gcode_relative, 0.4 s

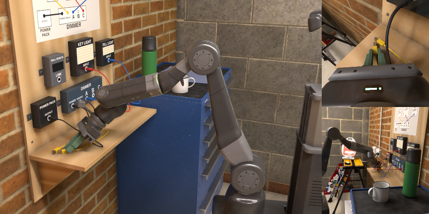R 692 45 16, 65 41 -64, 53 -85 0, 13. Base. Camera 188 1148 589, 15 -93 -33, -99 -16 1

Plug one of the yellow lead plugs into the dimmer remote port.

G91 G1 X-2.8 Y4.3 Z5.5 A0.0 B0.0 C0.0 S0.4
